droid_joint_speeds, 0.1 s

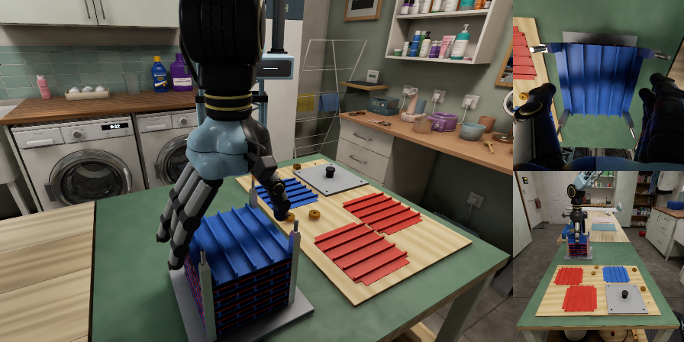R joints -11 57 -17 76 19 49 56, 866 8 150, 0 0 -100, 39 -92 0, 152, tips 0 -89 175, 30 96 176, 0 86 178, -30 101 174. Torso joints 702. Base. Camera 1213 17 413, -89 7 -44, 7 100 1

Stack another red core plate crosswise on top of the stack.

[0.00, -0.01, 0.00, 0.00, 0.00, 0.01, 0.00, 0.00, 0.000, 0.000, 0.000, 0.000, 0.015, -0.012, 0.000, 0.000, 0.000, 0.000, 0.013, -0.012, 0.000, 0.000, 0.000, 0.00]
